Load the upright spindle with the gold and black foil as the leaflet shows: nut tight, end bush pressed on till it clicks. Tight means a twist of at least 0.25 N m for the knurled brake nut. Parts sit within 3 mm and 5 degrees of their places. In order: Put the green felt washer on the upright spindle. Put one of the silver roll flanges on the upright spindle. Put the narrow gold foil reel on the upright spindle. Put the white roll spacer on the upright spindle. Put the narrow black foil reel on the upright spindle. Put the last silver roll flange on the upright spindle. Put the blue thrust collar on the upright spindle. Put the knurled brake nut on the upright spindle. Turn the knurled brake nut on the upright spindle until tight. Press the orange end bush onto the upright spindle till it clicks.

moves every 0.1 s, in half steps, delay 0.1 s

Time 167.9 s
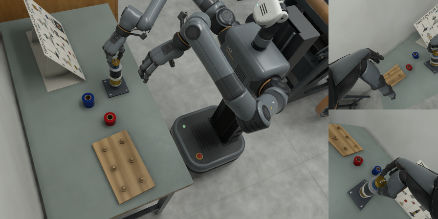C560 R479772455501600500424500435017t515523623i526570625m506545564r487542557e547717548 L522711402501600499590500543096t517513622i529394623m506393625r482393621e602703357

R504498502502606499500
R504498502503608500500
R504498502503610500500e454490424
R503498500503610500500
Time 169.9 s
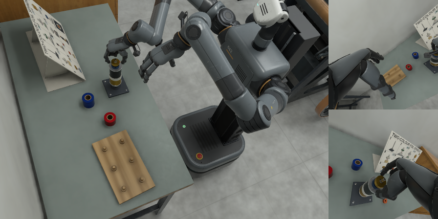C560 R480772456500600500400500499029t516515623i526577625m506543574r487540567e541717541 L523711402501600500591500543096t517513622i529394623m506393625r482393621e602702357

R496498498497398503500
R496496498497408503500
R496500498497414500500
R496500498499414498500
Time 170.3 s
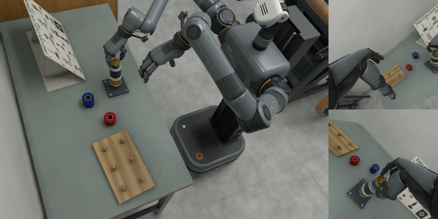C560 R479772456500600501427500431029t516515623i526577625m506543575r487540567e547717548 L523711402501600499590500543096t517513622i529394623m506393625r482393621e602702357

R497498497500414500500
R501498494498410501500
R501500494500402500500
R501500494500396500500
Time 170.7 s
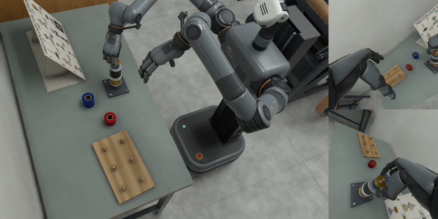C560 R479772455499600501484500401029t516515623i526577625m506543575r487540567e542719543 L523711402501600499590500543096t517513622i529394623m506393625r482393621e602702357

R501500494500394500500
R503500495502402499500t500506500i499494500
R505500496502416499500t500512500i499489500
R504500499502444499500t500512500i499488500
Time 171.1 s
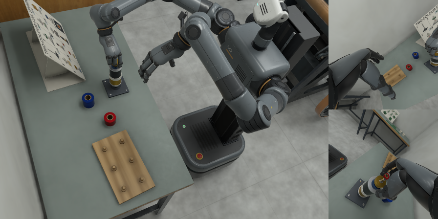C560 R479772454499600499555500417027t516516623i526576625m506543575r487540567e532726527 L523711402501600499590500543096t517513622i529394623m506393625r482393621e602702357

R503500500502476499500t501509500i500498500
Rt501503499i500495498r500500499
Rt501509498i499489497m500500497r500500497
Rt502513496i499484495
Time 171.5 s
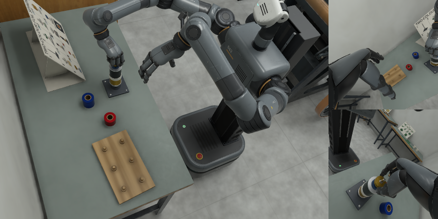C560 R479772454500600499574500433018t516522624i526571625m506543575r487540566e529728520 L523711402501600499590500543096t517513622i529394623m506393625r482393621e602702357

R500500500502518499500i499485496m500500497r500500497
R500500503500546500500t502515497i499484496m500500497r500500497e514488545
R498498504500574500500t502516497m500500497r500500497
R497498505500594500500m500500497r500500497
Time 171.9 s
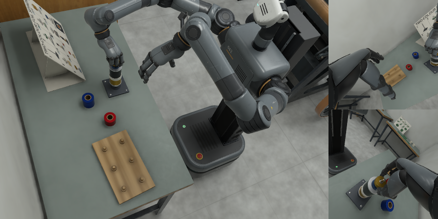C560 R479772454500600500563500423017t516522623i526569625m506544571r487540562e530727524 L523711401501600500590500543096t517513622i529394623m506393625r482393621e602702357

R498500507500604500500t504515497m500500497r500500497e551472588
R499500506499608498500
R499500506497602500500m500500497r500501498
R502500506498594501500
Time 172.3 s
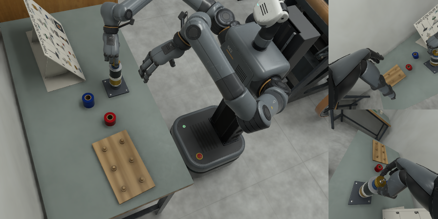C560 R479772455500600501495501400017t515523623i526570625m506544567r487540559e540721541 L523711402501600500590500543096t517513622i529394623m506393625r482393621e602702357

R504500505500588500500
R503500503500586500500m500501498r500501499e520488518
R503500503500586500500
R505500503500592500500
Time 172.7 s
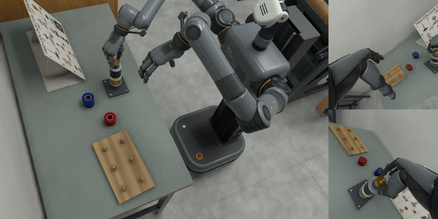C560 R479772455501600500434501425017t515523623i526570625m506544564r487541557e546718548 L523711402501600500590500543096t517513622i529394623m506393625r482393621e602702357

R505502503500602500500
R505502503502606499500e466496455
R504500502503608500500
R504500502503610500500
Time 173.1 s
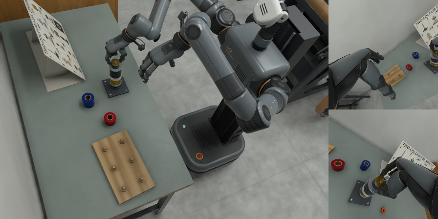C560 R480772456501600499401501487017t515523623i526570625m506545563r487542557e543718544 L523711402501600499590500543096t517513622i529394623m506393625r482393621e602702357

R504500502503610500500t504513497r500501499e455494413
R503500500504600499500t501507499i499492498
R503500500504584499500t499500500i500501500r500499500
R503498500502556499500t499500500i500502500r500499501
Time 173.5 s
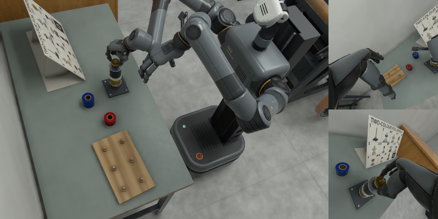C560 R481772456500600499421500561018t516522623i526569625m506545563r486543556e534717527 L523711402501600499590500543096t517513622i529394623m506393625r482393621e602702357

R501498502502524499500t500499500i500502500
Rt501499500i500502500
Rt501497500i500503500
R500500500t502494500i501506500m500499505r500499504
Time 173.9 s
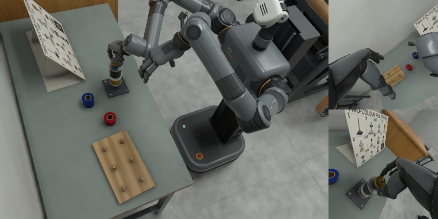C560 R481771456500600500438500579022t515520623i526572625m506545563r487542557e532718521 L523711402501600499590500543096t517513622i529394623m506393625r482393621e602702357

R500500500500498500500t502494500m500500506r500499505
R500500500500476500500t501497500m500501507r500498506
R498500501500448500500m500500506r500499505e516494541
R500502503498422501500m500499505r500500504
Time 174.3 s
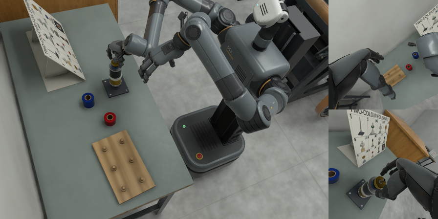C560 R481772456500600500433500574030t517514623i526578625m506544569r487540562e532718522 L523711401501600500590500543096t517513622i529394623m506393625r482393621e602702357

R498500501498402501500
R498500501498394501500m500500502
R497500500498392501500r500500501e548500577
R497500500498392501500
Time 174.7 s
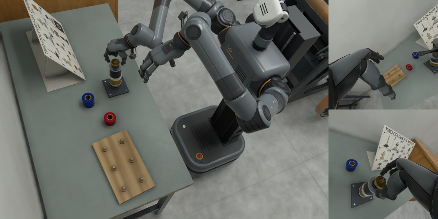C560 R480772456500600500401500517030t517515623i526578625m506544574r487540566e539718538 L523711402501600500590500543096t517513622i529394623m506393625r482393621e602702357

R497498497498392501500
R497498497497400500500
R496498498497408500500
R496500498498412501500
